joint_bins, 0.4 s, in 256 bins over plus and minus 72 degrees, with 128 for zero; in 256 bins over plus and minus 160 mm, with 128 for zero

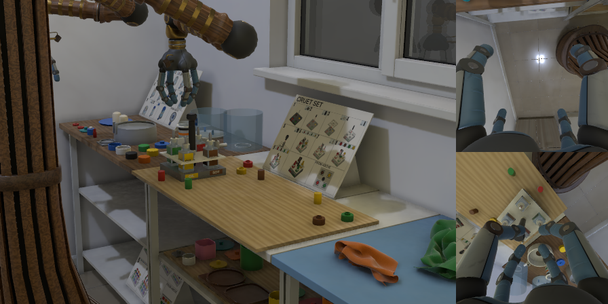R joints 24 61 -97 120 61 -99 5, 460 54 275, 1 0 -100, -1 100 0, 46, tips 0 -33 178, 33 0 179, 0 33 178, -34 0 179. L joints 21 68 101 131 -66 -97 -21, 111 655 309, 0 0 -100, 66 -75 0, 195, tips 0 110 179, 110 0 179, 0 -110 179, -110 0 179. Torso joints 559. Base. Camera -548 -2062 698, 48 84 -25, 87 -49 0

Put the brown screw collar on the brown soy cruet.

149 131 121 136 128 132 117 60 128 128 128 128 128 128 128 128 128 128 128 128 128 128 128 128 128 128 128 255 128 128 128 128 128 128 128 128 128 128 128 128 129 128 128 128
